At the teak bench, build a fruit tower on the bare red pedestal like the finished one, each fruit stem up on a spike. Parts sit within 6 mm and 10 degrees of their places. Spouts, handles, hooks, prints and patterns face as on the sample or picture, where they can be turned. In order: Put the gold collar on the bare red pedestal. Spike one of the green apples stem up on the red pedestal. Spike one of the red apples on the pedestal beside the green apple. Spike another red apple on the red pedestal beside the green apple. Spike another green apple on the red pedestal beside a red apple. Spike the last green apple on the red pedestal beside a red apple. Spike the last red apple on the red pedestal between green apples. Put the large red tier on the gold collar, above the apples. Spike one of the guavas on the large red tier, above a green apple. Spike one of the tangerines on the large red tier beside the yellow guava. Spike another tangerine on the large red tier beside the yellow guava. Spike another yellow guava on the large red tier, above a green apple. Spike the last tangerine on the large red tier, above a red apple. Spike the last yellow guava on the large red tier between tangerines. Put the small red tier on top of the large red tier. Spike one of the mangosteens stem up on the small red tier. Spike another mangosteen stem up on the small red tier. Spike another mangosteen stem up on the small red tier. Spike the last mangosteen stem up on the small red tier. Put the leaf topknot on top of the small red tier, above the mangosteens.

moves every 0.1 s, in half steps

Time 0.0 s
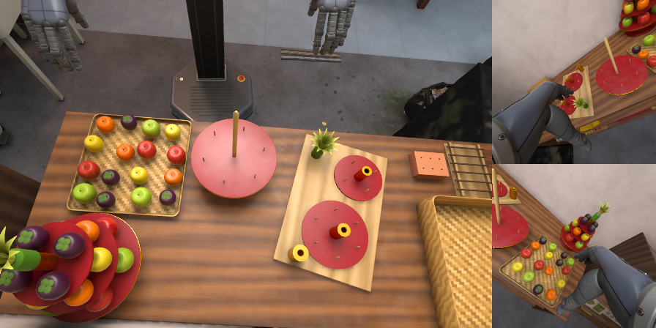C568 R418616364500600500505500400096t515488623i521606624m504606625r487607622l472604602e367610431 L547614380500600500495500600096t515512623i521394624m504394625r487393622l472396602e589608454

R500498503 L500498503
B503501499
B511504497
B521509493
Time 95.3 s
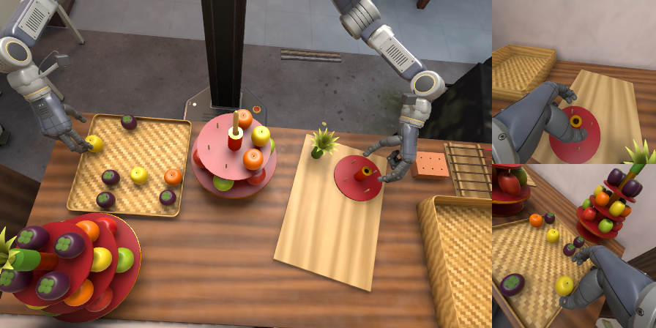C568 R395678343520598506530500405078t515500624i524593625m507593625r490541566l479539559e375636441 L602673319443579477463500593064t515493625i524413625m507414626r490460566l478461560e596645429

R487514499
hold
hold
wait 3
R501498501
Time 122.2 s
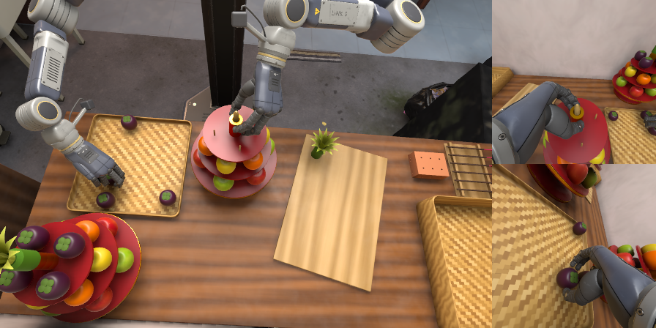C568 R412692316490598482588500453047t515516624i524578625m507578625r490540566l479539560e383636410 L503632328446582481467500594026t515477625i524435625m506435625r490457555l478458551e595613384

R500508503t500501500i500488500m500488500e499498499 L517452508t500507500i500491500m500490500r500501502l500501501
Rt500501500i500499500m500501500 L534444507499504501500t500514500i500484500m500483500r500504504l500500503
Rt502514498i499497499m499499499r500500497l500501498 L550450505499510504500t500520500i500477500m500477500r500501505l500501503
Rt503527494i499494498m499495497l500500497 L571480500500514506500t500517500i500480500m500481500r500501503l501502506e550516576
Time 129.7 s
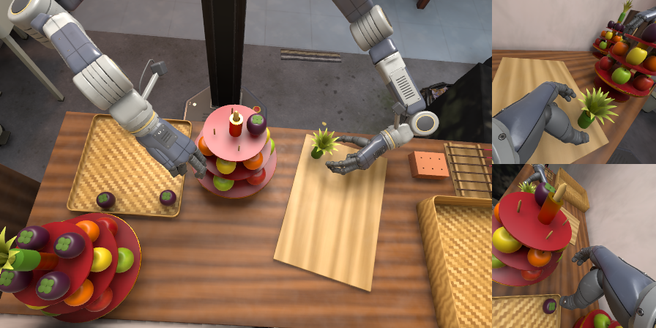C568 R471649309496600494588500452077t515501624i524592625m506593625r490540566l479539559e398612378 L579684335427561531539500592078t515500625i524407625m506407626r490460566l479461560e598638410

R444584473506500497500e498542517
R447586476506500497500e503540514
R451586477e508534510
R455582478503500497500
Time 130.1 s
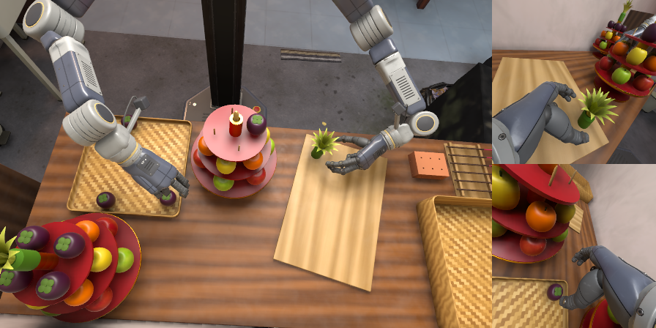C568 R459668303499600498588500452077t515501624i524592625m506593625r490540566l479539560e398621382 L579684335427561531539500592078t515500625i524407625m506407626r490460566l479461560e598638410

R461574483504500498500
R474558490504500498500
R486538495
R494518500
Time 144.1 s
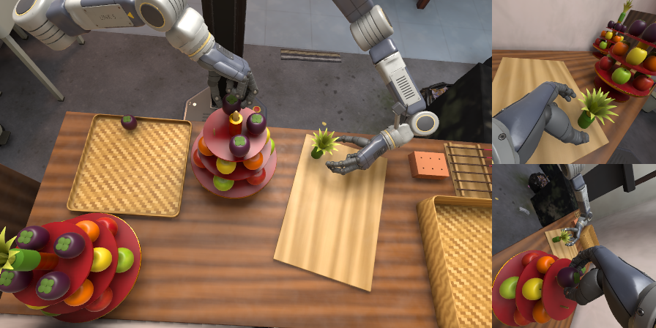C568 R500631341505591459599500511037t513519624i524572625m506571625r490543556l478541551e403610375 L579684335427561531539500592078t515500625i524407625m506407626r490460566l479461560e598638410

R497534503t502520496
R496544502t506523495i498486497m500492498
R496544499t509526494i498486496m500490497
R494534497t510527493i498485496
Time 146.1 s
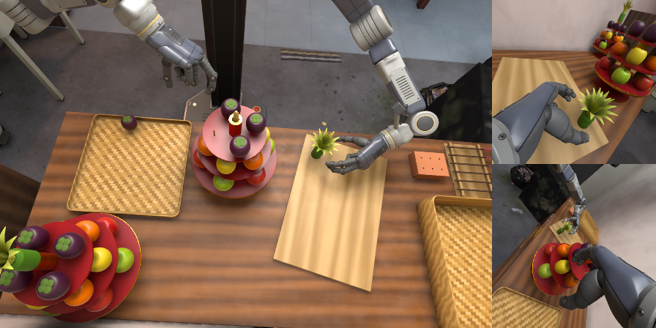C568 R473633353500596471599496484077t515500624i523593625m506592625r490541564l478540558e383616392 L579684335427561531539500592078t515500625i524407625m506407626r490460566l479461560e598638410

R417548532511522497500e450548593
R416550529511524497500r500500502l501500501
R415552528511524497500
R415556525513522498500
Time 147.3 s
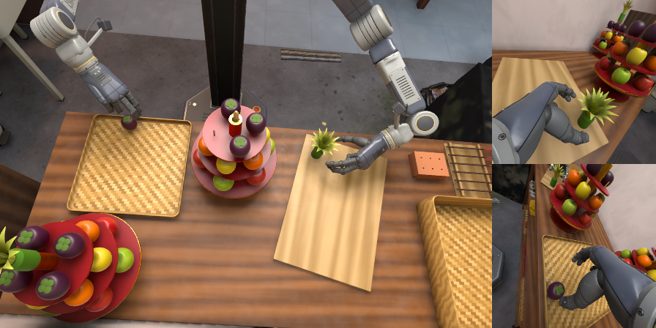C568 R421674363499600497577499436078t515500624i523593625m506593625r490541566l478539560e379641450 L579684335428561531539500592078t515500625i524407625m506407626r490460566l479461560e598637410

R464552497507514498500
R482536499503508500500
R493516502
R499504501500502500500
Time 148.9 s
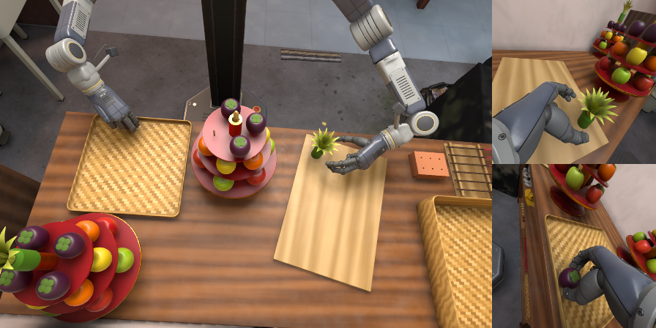C568 R418693362500600500573500431040t515518624i524573625m507573625r490541565l479539559e386647454 L579684335427561531539500592078t515500625i524407625m506407626r490460566l479461560e598637410

R500474503t502526494m499490496r500500497l501500497
R501446501t502527493i498484497m499486496r500500497l501501497
R511420497500508500500m500485496e475478483
R524408489500518500500m500486496r500500497l500500498e473478473
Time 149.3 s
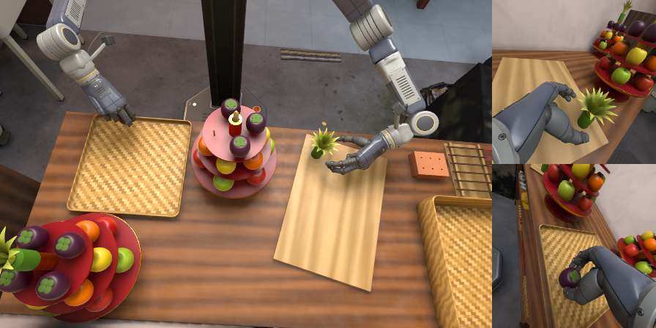C568 R420680361500600500569500428038t515519624i524572626m506572625r490540561l479540555e383644452 L579684335428561531539500592078t515500625i524407625m506407626r490460566l479461560e598637410

R542412481500522500500r500500497l500500498e478484456
R557422473500524500500e483490436
R568430467500526500500t503528492r500501497l500501498e488490416
R572436466501526499500e493486401
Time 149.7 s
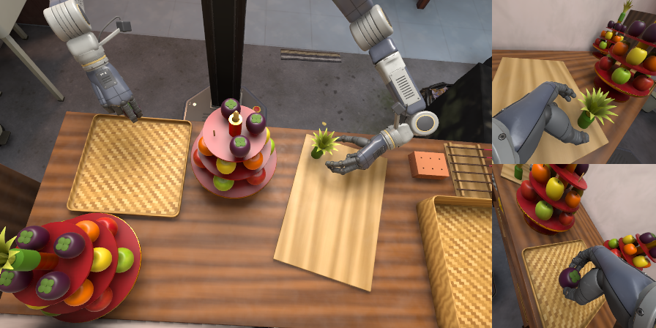C568 R433663355500600500555500417038t515519624i524572626m506572625r490541558l479540552e379641439 L579684335428561531539500592078t515500625i524407625m506407626r490460566l479461560e598637410

R576440464501526499500e499480388
R578442465499526499500e510474382
R578442465499526499500t502528493r500501499l500501499e524466376
R576442464500526500500e534458374
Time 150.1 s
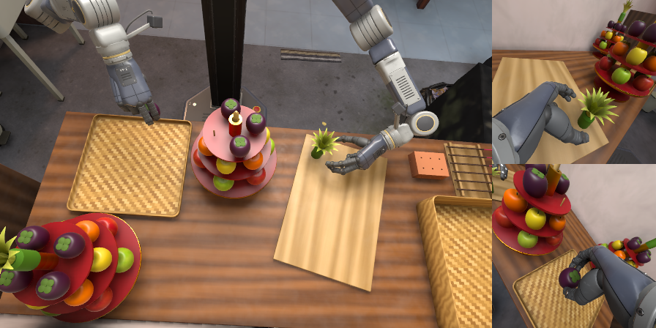C568 R450650346500600500538500407038t515519624i524572626m506572625r490542557l478541551e380635413 L579684335428561531539500592078t515500625i524407625m506407626r490460566l479461560e598638410

R578444463500526500500e548452376
R579444464499526499500r499501499e560448384
R579444464499526499500e570444393
R579444464500526500500
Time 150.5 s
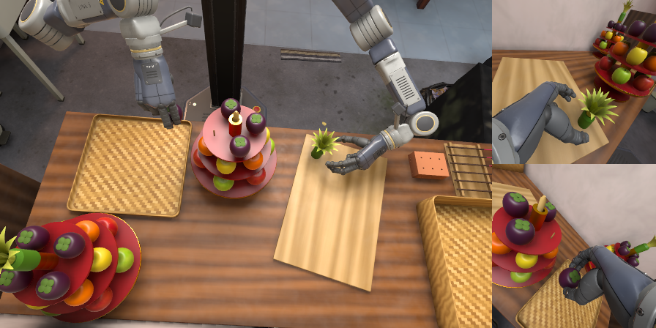C568 R467638337500600500519500402038t515519624i524572626m506572625r490542556l478541551e393624387 L579685335427561531539500592078t515500625i524407625m506407626r490460566l479461560e598638410

R581444465500526500500
R579446467499524499500
R575454465499522499500
R567462469499520499500e579452461
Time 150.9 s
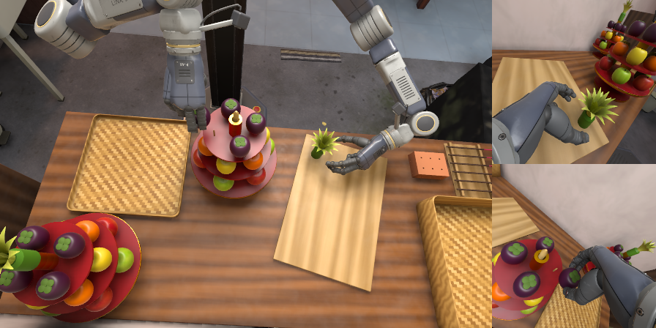C568 R484627329500600501500501400038t515519624i524572626m506572625r490542556l478541551e413612371 L579685335427561531539500592078t515500625i524407625m506407626r490460566l479461560e598638410

R547480478500514500500
R528498487499510501500
R511504497
R501502501499500499500
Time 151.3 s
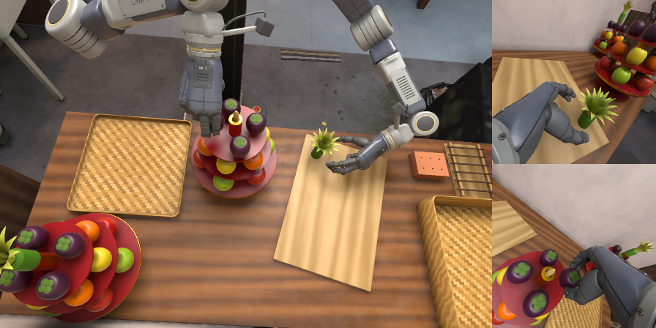C568 R490626326500600500494500400038t515519624i524572626m506572625r490542556l478541551e422607368 L579685335427561531539500592078t515500625i524407625m506407626r490460566l479461560e598638410

hold
hold
R494508500503500494500
R493520499504500490500
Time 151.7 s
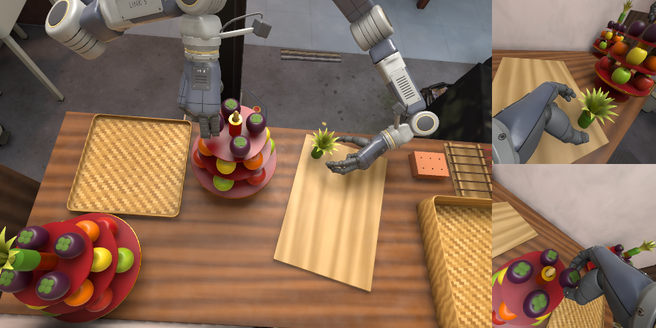C568 R490628325503600501494501400038t515519624i524572626m506572625r490542556l478541551e421609368 L579685335427561531539500592078t515500625i524407625m506407626r490460566l479461560e598638410

R494526500
R496528504500500497500
R497530503
R497536503
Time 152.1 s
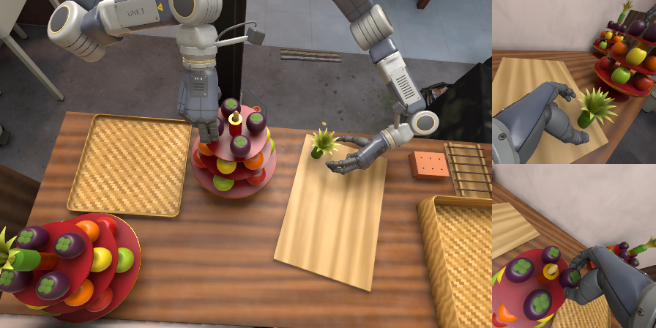C568 R490632325505600501494501400038t515519624i524572626m506572625r490542556l478541551e419613370 L579684335427561531539500592078t515500625i524407625m506407626r490460566l479461560e598637410

R497544503
R497542503e492514506
R497530503e493510505
hold
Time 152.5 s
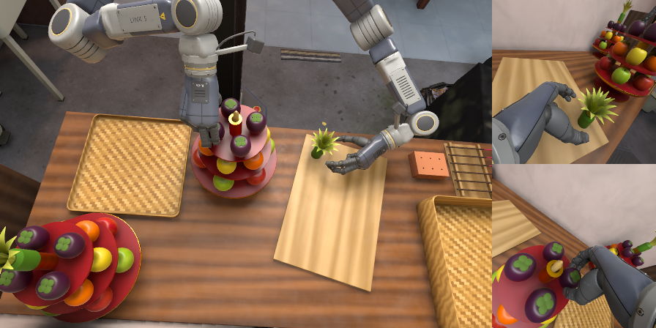C568 R490637325506600500494501400038t515519624i524572626m506572625r490542556l478541551e418616371 L579684335427561531539500592078t515500625i524407625m506407626r490460566l479461560e598637410

R496518504
hold
Rt501521495i499489497m500490497 L496502502t500497500i500504500m500504500
R497508503t500507499i500496499m500496499 L481516509t500490500i500512500m500512500
R497494503t500499500i500501500m500501500 L464530516t500490500
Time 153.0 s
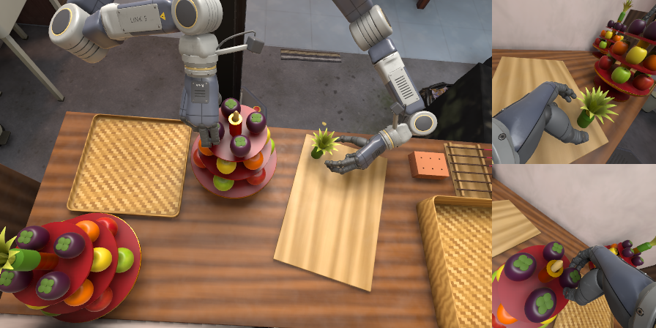C568 R490637325505600501494501400039t515518624i524572625m506572625r490542556l478541551e418616371 L578686336427561531539500592070t515497625i524411626m506411626r490460566l479461560e597639411

R497472503t500498500i500502500m500502500 L463532517t500490500i500511500m500512500
R496446504500498500500t500498500i499503500m500503500 L467524516t500491500i500512500m500512500
R491422510499490501500t500497500i500504500m500504500 L478514512t500491500i500512500m500513500
R480416517499482501500t500490500i500512500m500512500r500500503l500500503e484456494 Lt500491500i500512500m500513500
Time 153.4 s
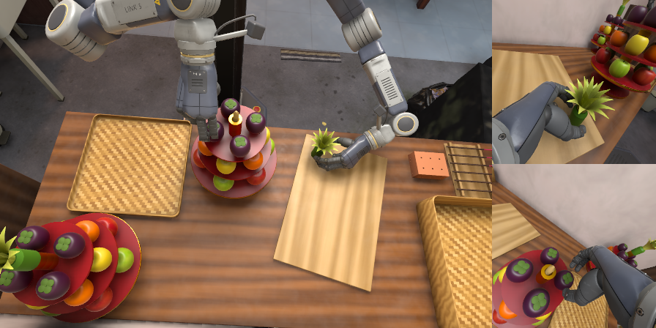C568 R489626326504600501497502400045t515515624i524575625m506575625r490542556l478541551e419610369 L571692338427561531539500592042t515485625i524427626m506427626r490460566l479461560e594644416

R457436529499478501500t500483500i500519500m500519500r500499504l500499503e461470505 L497500503t500490500i500513500m500513500
R434460543499476501500t500484500i500519500m500519500r500498507l501498506e433494520 Lt500489500i500506500m500506500
R419478550499472501500r500499504e408494535 Li500506500
R412490555500470503500i500504500r500501504l500500503e403504547 Lt500495498i499503498m500502498
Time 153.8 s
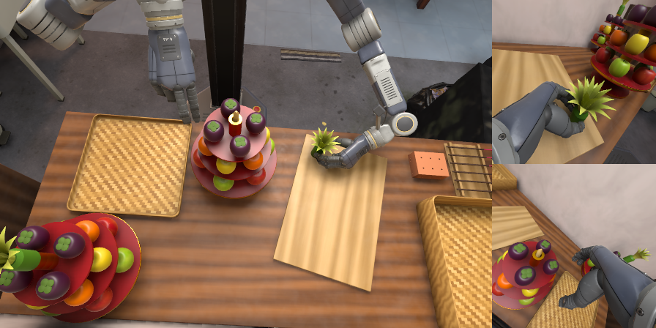C568 R476616334503600501516500401083t515498624i524596626m506596625r490541562l479539557e405606373 L571692338427561531539500592027t515478626i524435626m506436626r490460566l479461560e594644416

R411494559500472503500r500500502l500500502e401506558 L497498503t500492497i499506498m500506497r500500498l500500498
R413496559499472501500r500500502l500500502e404506569 Lt501487496i498508497m500508496r500500497
R419498553499472501500e422516570 Li499507498m500506498l500500497
R427498547500476503500r500499501e442526564 L499494501t501485497i499507498m500507498r500500497
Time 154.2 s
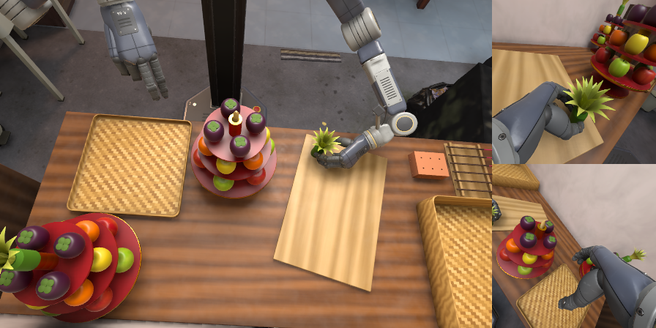C568 R458615347501600500537499407085t515496624i524597626m506597625r490541565l478539559e385609388 L571692339427561531539500592026t515478624i524436625m506437625r491460563l479460558e594644416

R446498535501484501500r500499501 L499472501t501486497r500500497l501500498
R467498521500490500500 L499444501l501499498
R485500511 L493420499499500499500r500500497l501499498e521484516
L483404492e523478513
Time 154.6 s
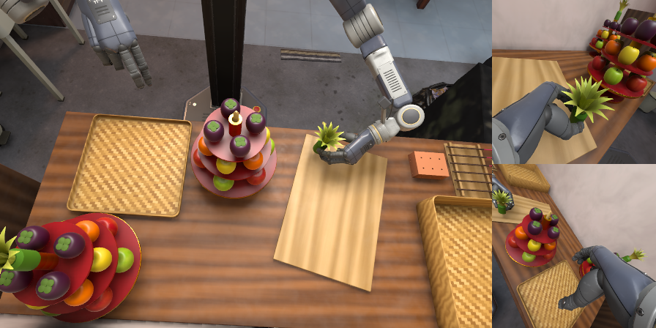C568 R450615352501600499545499411085t515496624i524597626m506597625r490540566l478539559e379613396 L570681338428562531539500592026t515478624i524436625m507438626r491460560l479460555e597642419

L468400487r499500497l500500498e517482502
L455406481499500499500e514482491
L445410477r499499498l500500498e512480484
L441412476499500499500e512476475
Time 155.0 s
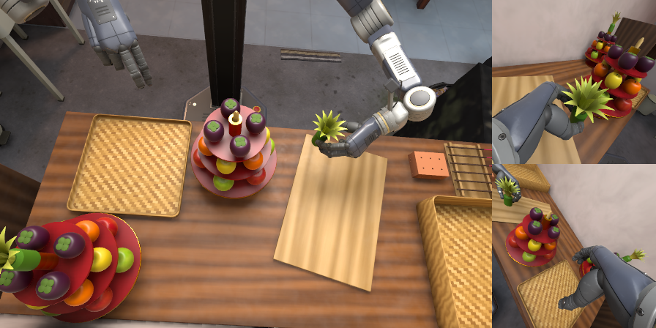C568 R450615352500600500545500411085t515496624i524597626m506597625r490540566l478539559e379612395 L561661334429563531539500592026t515478624i524436625m507438626r490460558l479460553e600638418

L440416477e510476471
L437420480499500499500t502486497r500499499l500499499e508474467
L433422482e507472466
L428422483499500499500
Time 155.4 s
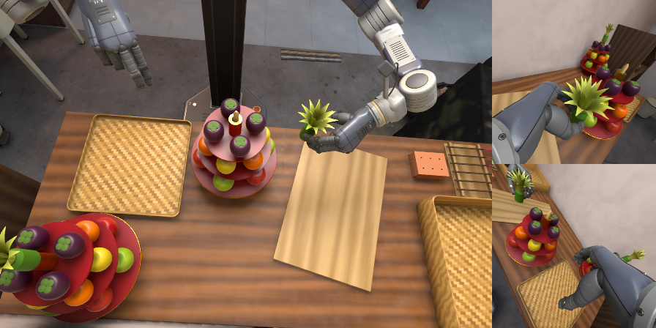C568 R450615352500600500545500411085t515496624i524597626m506597625r490540566l478539559e379612395 L547643329430564530540500592026t516478624i524436625m507438625r490459557l478459552e602632411

L426424486t501486497r500498499
L425426491
L421428495499500499500e501460455
L418432498e499456453
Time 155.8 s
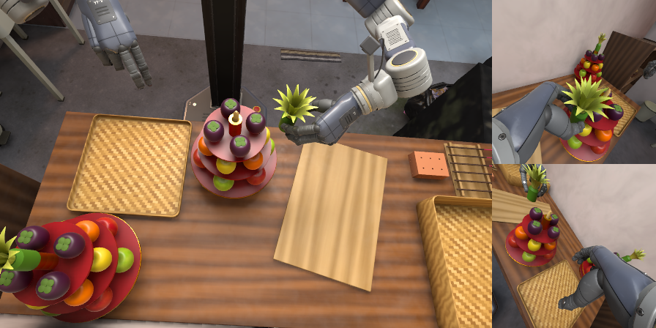C568 R450615351500600500545500411085t515496624i524597626m506597625r490540566l478539559e379612395 L530626326431566530540500592026t516478624i524436625m507438625r490457556l478458551e603624402

L418436501e494460454
L417438502499500499500
L417446505
L422458508
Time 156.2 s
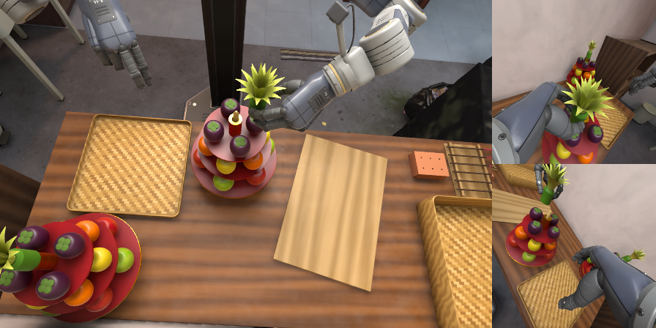C568 R450615352500600500545500411085t515496624i524597626m506597625r490540566l478539559e379612395 L512613327432567530540500592026t516478624i524436625m507438625r490457556l478458551e600615392

L445480507500498500500e487478472
L466498504e492486485
L485502505e494496492
L496500504
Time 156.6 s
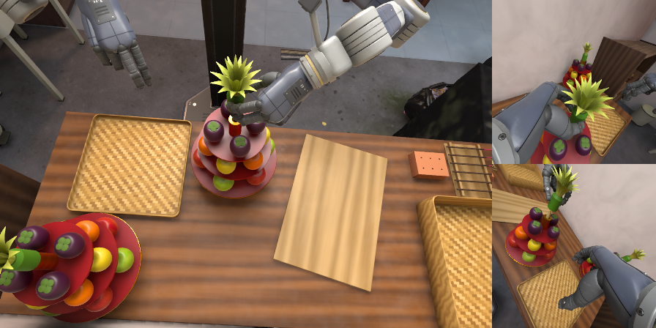C568 R449615352500600500545500411085t515496624i524597626m506597625r490540566l478539559e379612395 L503611327432567530540500592026t516478624i524436625m507438625r490457556l478458551e598612388

hold
hold
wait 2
L503500503
hold
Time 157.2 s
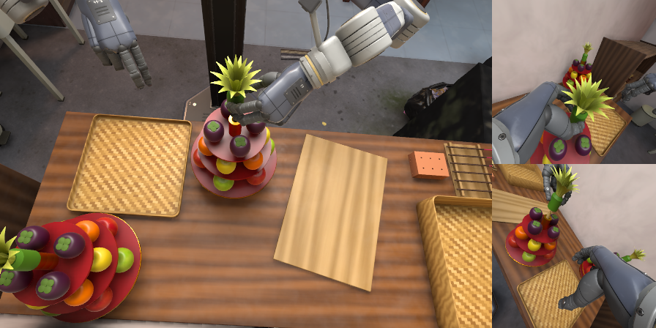C568 R449615352500600500545500411085t515496624i524597626m506597625r490540566l478539559e379612395 L503611327431567529539500592026t516478624i524436625m507438625r490457556l478458551e598612388

hold
hold
L501510501
L501520501
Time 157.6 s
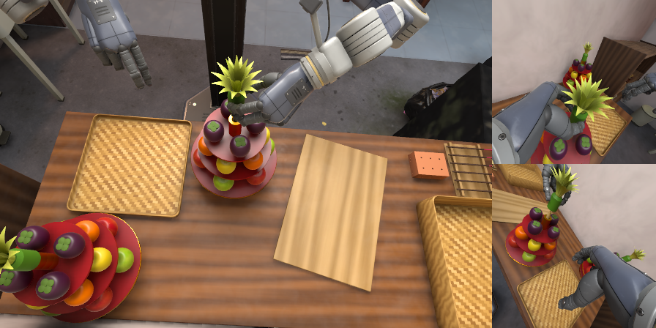C568 R450615352500600500545500411085t515496624i524597626m506597625r490540566l478539559e379612395 L503612327431567529539500592026t516478624i524436625m507438625r490457556l478458551e598613388

L501530501
L501534501
L500530503
L499524504
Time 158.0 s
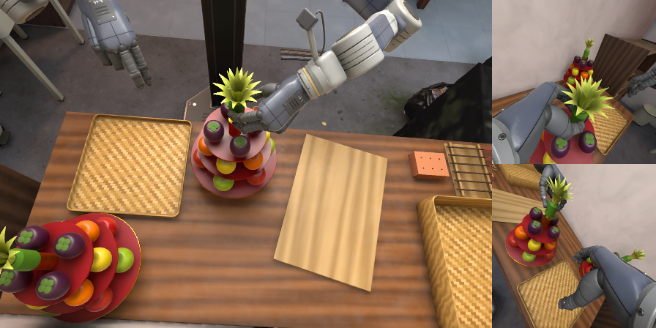C568 R450615352500600500545500411085t515496624i524597626m506597625r490540566l478539559e379612395 L504619327431566530539500592026t516478624i524436625m507438625r490457556l478458551e598618390

L500520503
L499518501
L499510501
L500504503
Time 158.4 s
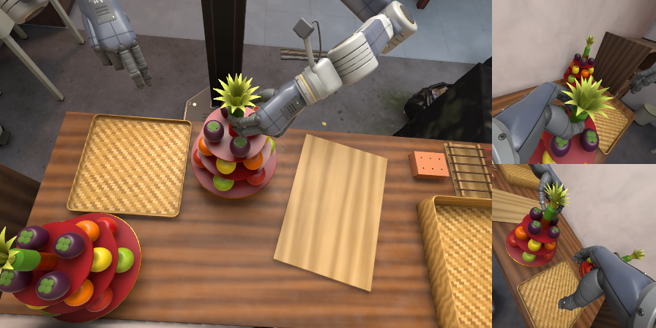C568 R450615352500600500545500411085t515496624i524597626m506597625r490540566l478539559e379612395 L504623327431566529539500592026t516478624i524436625m507438625r490457556l478458551e598620391

hold
hold
L500500503t500493499i500503499m499503499
L503496500t499500500i500501500m500501500
L518482495t500502500i500498500m500498500e506482497
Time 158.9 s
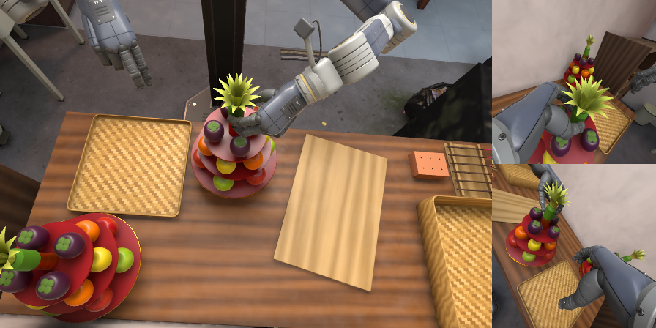C568 R449615352500600500545500411085t515496624i524597626m506597625r490540566l478539559e379612395 L504623327431567529539500592027t516479625i524436625m506438626r490457556l478458551e598620391

L535466489t500502500i500497500m500497500
L556450480t500504500i500496500m500495500
L570446474t500508500i500489500m500487500r500502502l500501501
L579462470t500515500i500482500m500480500r500501504l501503503
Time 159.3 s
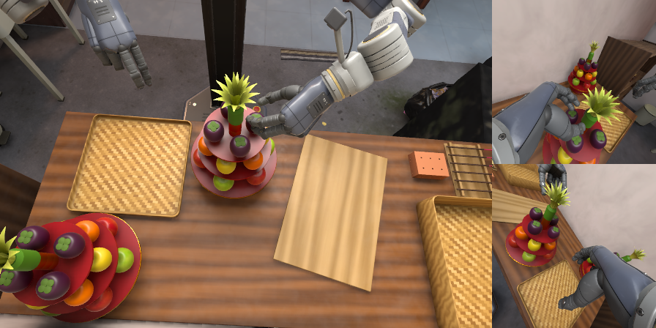C568 R450615352500600500545500411085t515496624i524597626m506597625r490540566l478539559e379612395 L515613322431567529539500592037t516483625i524431626m507432626r490457556l478459551e600614391

L585484466t500521500i500476500m500475500r500503505l500502505e506480497
L581500468t499518500i499479500m500479500r500501506l500501503
L571508473t499509500l500500502
L550508481r500500504l501500502
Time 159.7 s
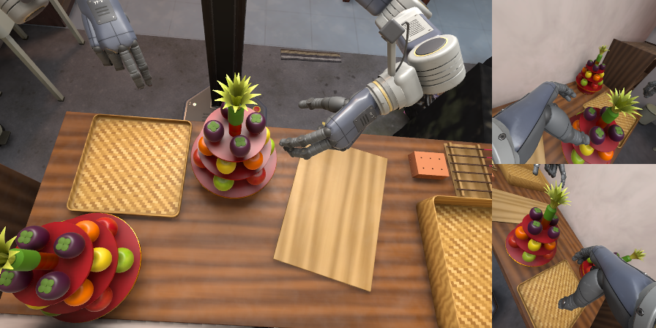C568 R450615352500600500545500411085t515496624i524597626m506597625r490540566l478539559e379612395 L531612315431566529539500592082t515504625i524406626m507406626r490460562l478461556e601612391

L532506489t500499500
L514502497r500500502
Ll500500502
Lr500500501
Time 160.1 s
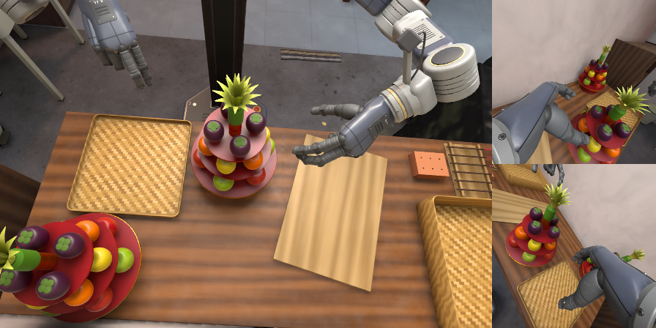C568 R450615352500600500545500411085t515496624i524597626m506597625r490540566l478539559e379612395 L537613313431566530540500592085t515503625i523404626m507404626r490460565l479461558e600612391

Ll500500502
hold
hold
hold
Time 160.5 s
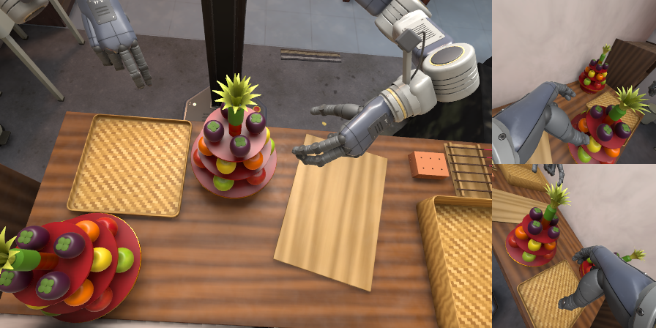C568 R450615352500600500545500411085t515496624i524597626m506597625r490540566l478539559e379612395 L537613313431567529539500592085t515503625i523404626m507404626r490460566l479461560e600612391

hold
hold
hold
hold
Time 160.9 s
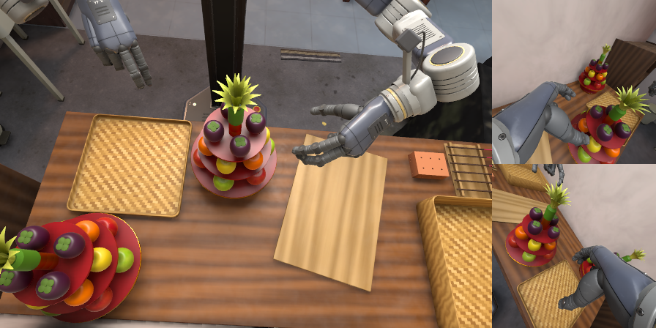C568 R450615352500600500545500411085t515496624i524597626m506597625r490540566l478539559e379612395 L537613313431567529539500592085t515503625i523404626m507404626r490460566l479461560e600612391

done
